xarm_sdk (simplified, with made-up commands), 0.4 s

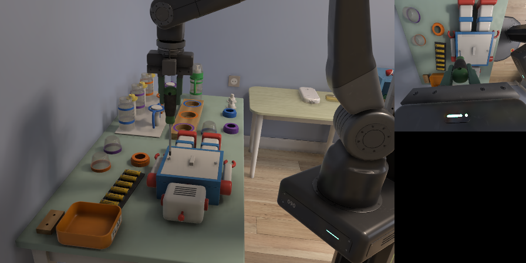R 381 -346 261, 0 0 -100, -83 56 0, 31. Base. Camera 776 386 585, -49 -75 -45, -85 53 4
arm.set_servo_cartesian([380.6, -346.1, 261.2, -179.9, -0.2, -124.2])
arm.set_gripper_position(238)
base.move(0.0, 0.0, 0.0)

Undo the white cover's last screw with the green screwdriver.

arm.set_servo_cartesian([380.7, -347.2, 260.8, -180.0, -0.2, -178.6])
arm.set_gripper_position(165)
base.move(-0.2, -0.1, 0.0)
